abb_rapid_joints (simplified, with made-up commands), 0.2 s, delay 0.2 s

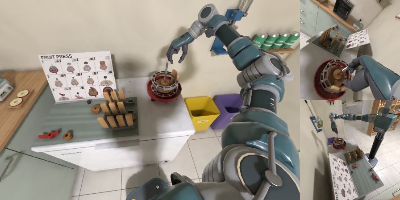R joints 84 67 -67 64 115 -89 -63, 553 -420 271, -1 3 -100, 47 88 2, 28, tips 15 25 125, 23 68 126, 6 68 126, -9 40 66, -21 39 59. Torso joints 748. Base. Camera 122 -41 614, 56 -29 -77, -46 -89 0
MoveAbsJ [84.0,67.1,-67.0,63.8,114.7,-89.0,-62.5], v10, fine, tool0;
g_MoveTo 27.8;
Set_thumb [15.0,25.5,124.6];
Set_index [23.4,68.5,126.0];
Set_middle [6.0,68.2,125.5];
Set_ring [-9.5,39.8,66.4];
Set_little [-21.3,38.6,59.1];
Set_torso [747.8];
Set_base [0.0,0.0,0.0];

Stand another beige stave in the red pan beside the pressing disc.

MoveAbsJ [85.5,68.3,-68.7,91.9,95.8,-70.2,-9.9], v600, fine, tool0;
g_MoveTo 27.7;
Set_thumb [15.0,25.6,124.6];
Set_middle [5.9,67.8,125.5];
Set_little [-21.2,38.6,59.2];
Set_base [-0.1,0.1,0.0];
